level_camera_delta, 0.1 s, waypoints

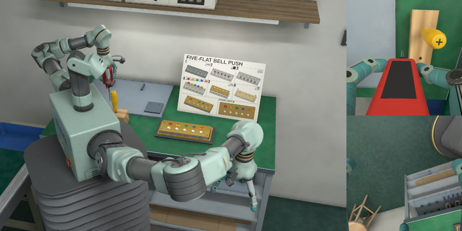R 216 977 898, 0 100 0, -47 0 88, 142, tips 0 -82 147, 71 41 147, -71 41 147. L -323 1029 1669, 1 100 1, 34 0 -94, 38, tips 0 25 146, 30 -16 145, -18 -13 145. Base. Camera 1254, 0 60 80, 100 0 0

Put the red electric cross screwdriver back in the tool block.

R501500500500500500500 L471499477500496501486t502471484i459526472m524515485 B500501500
